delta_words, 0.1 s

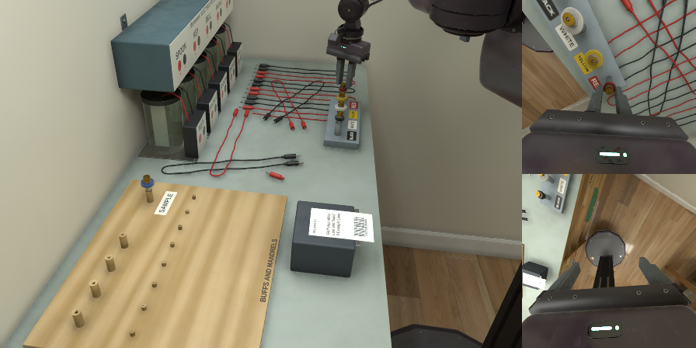R 485 313 972, 0 100 0, 93 0 36, 110. L 244 541 1229, 0 100 0, -73 0 68, 22. Base. Camera 635, 1 58 82, 100 -1 0

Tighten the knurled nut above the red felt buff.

R right 0 L right 0 ccw 28 B500500500
